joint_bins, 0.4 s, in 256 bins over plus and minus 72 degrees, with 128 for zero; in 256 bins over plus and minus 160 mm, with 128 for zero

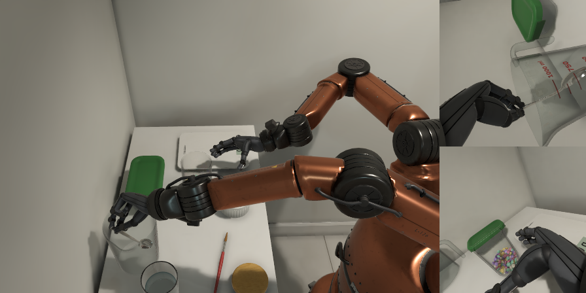R joints 80 71 79 133 20 -52 -14, 526 -231 104, 70 63 -33, 60 -77 -20, 81, tips 13 -19 99, 18 98 99, 3 99 101, -10 99 97. L joints -29 65 -33 57 -108 -4 58, 774 24 158, 69 39 -61, -56 82 -11, 0, tips 14 -33 104, 23 -41 104, 6 -44 105, -8 -36 47. Torso joints 24. Camera 561 525 851, -2 -74 -68, -100 3 0

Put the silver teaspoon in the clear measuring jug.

128 127 129 129 131 128 129 255 128 128 128 128 128 128 128 128 128 128 128 128 142 127 158 129 116 143 117 0 128 128 128 128 128 128 128 128 128 128 128 128 127
